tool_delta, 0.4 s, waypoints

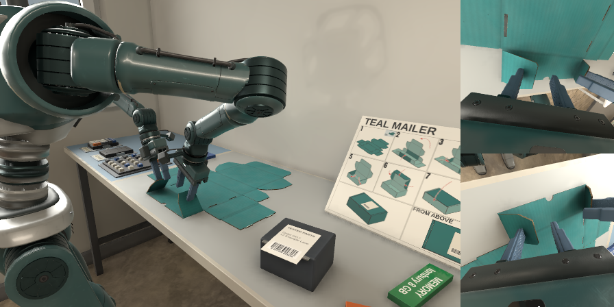R -140 361 821, -28 90 32, -59 -43 69, 50. L -230 360 926, 28 90 -32, 59 -43 -69, 50. Base. Camera 422, -1 29 96, 100 2 0

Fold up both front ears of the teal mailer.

R500504525491499500499 L500505525491501500499 B500500500
